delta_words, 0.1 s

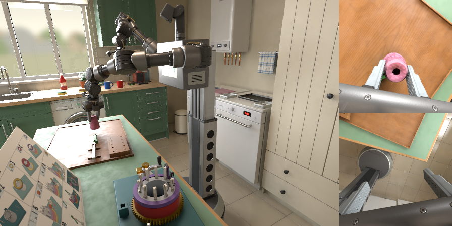R -320 135 1332, 0 100 0, -82 0 57, 110. L -482 380 1126, -21 95 22, 74 0 68, 41. Base. Camera 482, -1 31 95, 100 4 0

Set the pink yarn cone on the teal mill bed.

R right 1 near 2 tipaway 0 L right 30 up 18 near 53 ccw 7 tipright 2 close 10 B500500500
